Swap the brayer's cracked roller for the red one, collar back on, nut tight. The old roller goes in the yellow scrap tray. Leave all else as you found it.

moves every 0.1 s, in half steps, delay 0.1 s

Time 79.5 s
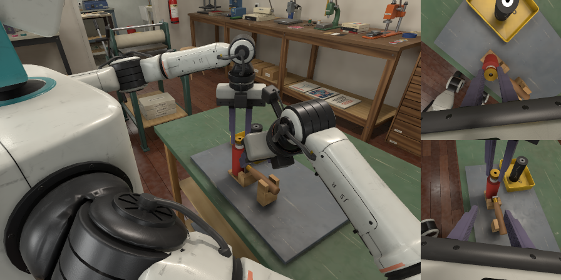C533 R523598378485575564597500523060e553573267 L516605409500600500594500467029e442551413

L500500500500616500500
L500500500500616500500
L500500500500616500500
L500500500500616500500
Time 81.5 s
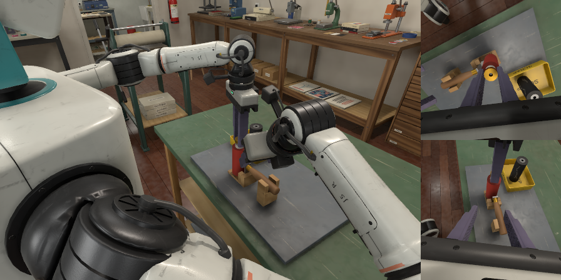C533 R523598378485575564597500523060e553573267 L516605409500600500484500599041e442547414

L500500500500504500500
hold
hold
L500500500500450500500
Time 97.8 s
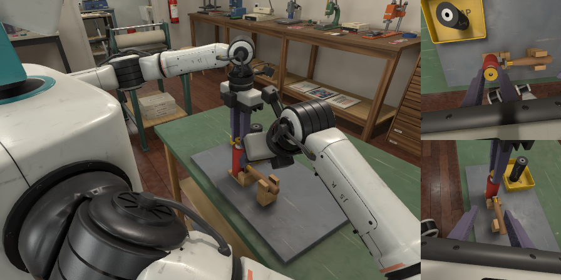C533 R523598378485575564597500523060e553572266 L516605409500600500546500411028e442550414

L500502500500618500500
L500502500500618500500e502502499
L500502500500618500500
L500502500500618500500
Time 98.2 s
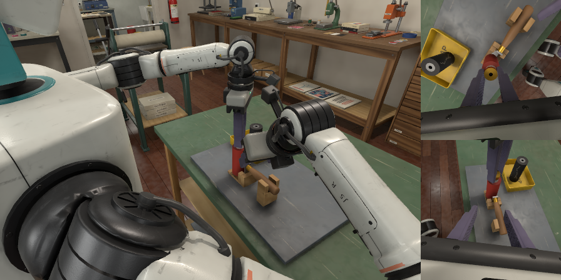C533 R523598378485575564597500523060e553572266 L516606409500600500460500408028e442549414

L500502500500618500500
L502502499500618500500
L502502499500618500500
L500502500500614500500
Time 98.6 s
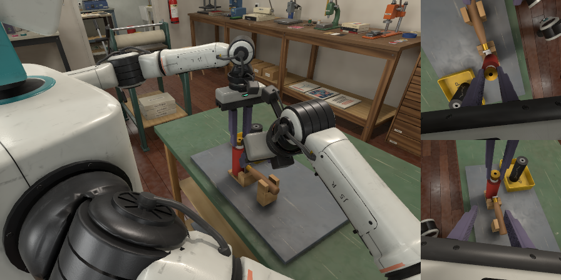C533 R523598378485575564597500523060e553572266 L516606409500600500404500473028e442549414

L500502500500594500500
L500502500500572500500
L500502500500562500500
L500502500500560500500
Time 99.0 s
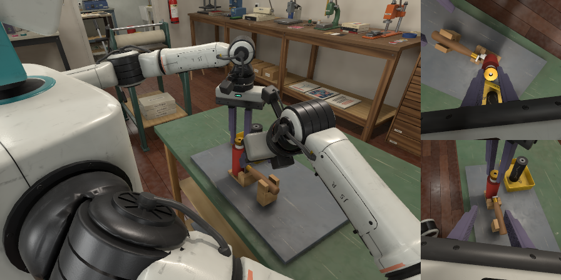C533 R523598378485575564597500523060e553572266 L516606409500600500409500542028e442548414

L500502500500560500500
L500502500500560500500
L500502500500562500500
L500502500500558500500
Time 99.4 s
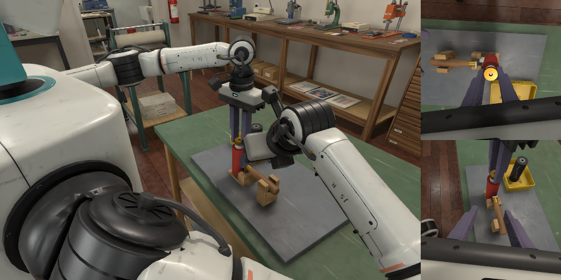C533 R523598378485575564597500523060e553572266 L516606409500600500441500581028e442547414

L500502500500536500500
L500502500500516500500
hold
hold
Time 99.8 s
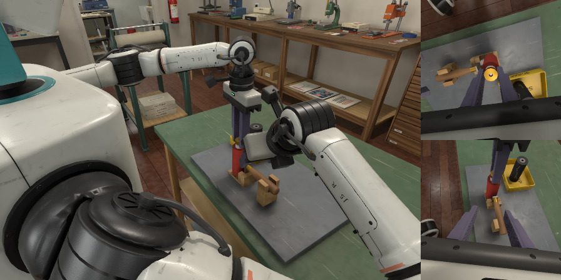C533 R523598378485575564597500523060e553572266 L516606409500600500459500591029e442547414

L499502498500502500521
hold
hold
L500502500
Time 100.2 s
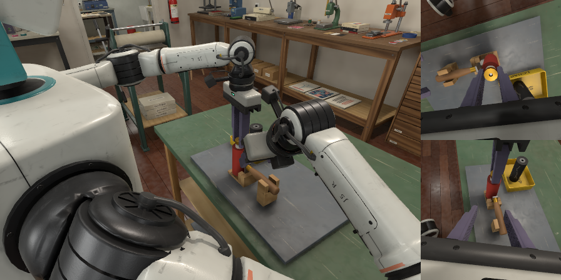C533 R523598378485575564597500523060e553572266 L516606409500600500460500592039e442547414

hold
hold
L500496500
L500482500
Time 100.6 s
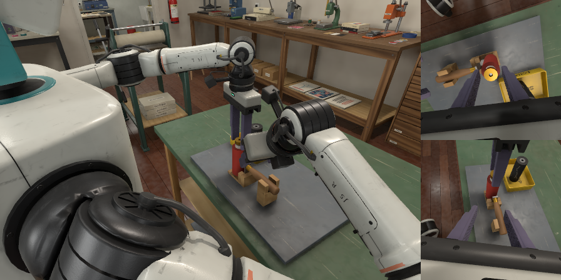C533 R523598378485575564597500523060e553572266 L516606409500600500460500592050e442547414

L499464498502500499500
L488446495504500492500
L478440492506500485520e456484537
L467452489508500478500e439494549
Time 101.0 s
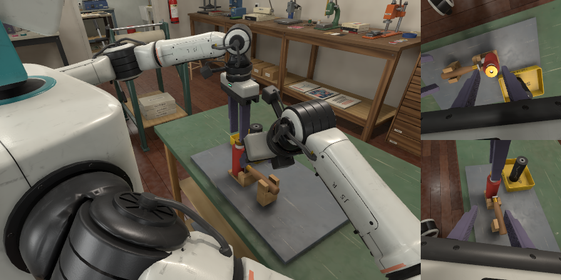C533 R523598378485575564597500523060e553572266 L514595408506600503460500592050e437543418

L462472485509500474500e430506551
L459482485511500473500
L462484485509500474500
L468488487506500482500
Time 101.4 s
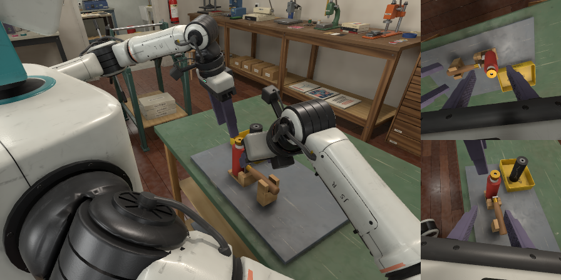C533 R523598378485575564597500523060e553572266 L506591405524597510460500592070e425544426

L479494491504500489500
L491498495500500494500
hold
hold
